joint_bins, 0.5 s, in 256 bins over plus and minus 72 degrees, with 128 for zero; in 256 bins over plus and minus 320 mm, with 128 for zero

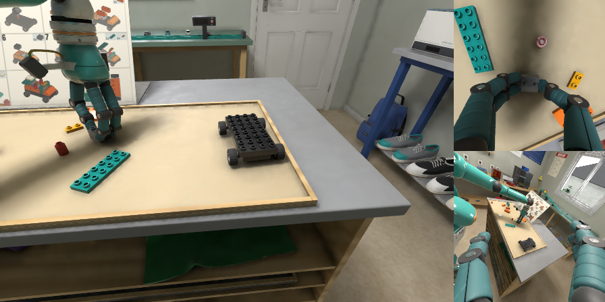R joints 11 56 53 139 124 -74 53, 290 -242 407, 45 86 -23, 84 -33 43, 126, tips 0 -75 146, 12 74 147, -12 74 147. L joints 66 46 -47 69 -110 99 95, 537 287 32, -13 4 -99, 42 91 -2, 25, tips 0 21 145, 12 -21 146, -12 -21 146. Torso joints 472. Base. Head 5 35. Camera 195 8 239, 81 7 -58, 9 -100 0

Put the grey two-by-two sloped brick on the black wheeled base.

128 128 128 128 128 128 128 255 128 128 128 128 128 128 128 128 128 124 139 132 159 123 121 134 22 128 128 128 128 128 128 128 128 128 128 128 128 128 128 128
